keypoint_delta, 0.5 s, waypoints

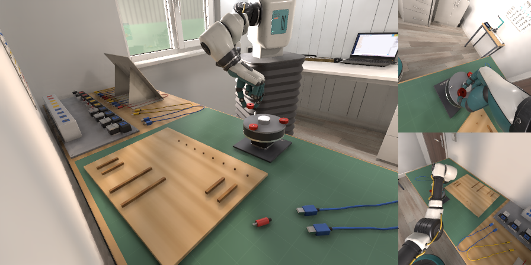R 144 247 616, 0 100 0, 96 0 -29, 11, tips 15 28 124, 15 64 126, 7 45 63, -10 43 56, -22 41 51. Base. Camera 387, -4 48 88, 100 9 0

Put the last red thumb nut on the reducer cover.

R494504496512499498492499504t500508498i501491498m500500500r500500500l500500500 B481530500
